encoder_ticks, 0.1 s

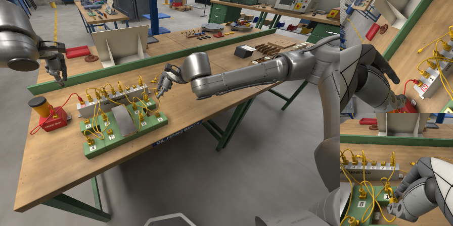R joints 85 61 -90 125 42 -44 112, 621 -33 162, -4 51 -86, 100 8 0, 2, tips 16 38 134, 17 62 136, 7 49 68, -11 47 60. L joints 109 80 -104 121 68 -69 72, 645 331 249, -4 18 -98, -99 -11 2, 12, tips 15 -30 134, 17 -71 135, 7 -46 80, -11 -43 71. Torso joints 686. Base. Head -9 46. Camera 135 -11 535, 69 -11 -72, -15 -99 0
3010,2741,1029,3471,2530,1547,3328,2,16,38,134,17,62,136,7,49,68,-11,47,60,3283,2957,865,3429,2827,1267,2870,12,15,-30,134,17,-71,135,7,-46,80,-11,-43,71,686,0,0,2048,1949,2570

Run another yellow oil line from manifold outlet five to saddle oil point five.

2957,2714,1028,3464,2457,1537,3355,0,18,57,127,20,41,128,7,49,68,-11,46,60,3300,2962,844,3463,2800,1198,2891,12,16,-30,134,16,-70,135,7,-47,80,-11,-43,71,686,0,0,2048,1949,2570
